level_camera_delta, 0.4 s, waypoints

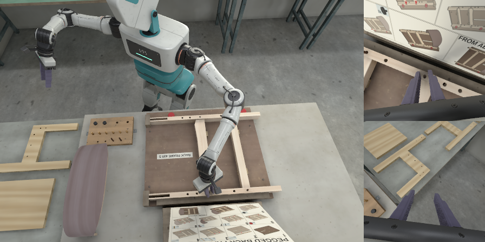R -733 855 708, -39 87 -32, -63 0 77, 54. L 132 1027 164, 15 96 -24, -83 -1 -55, 21. Base. Camera 1911, 0 88 48, 100 0 0

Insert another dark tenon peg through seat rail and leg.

R500500500 L500488500500500500502 B500500500
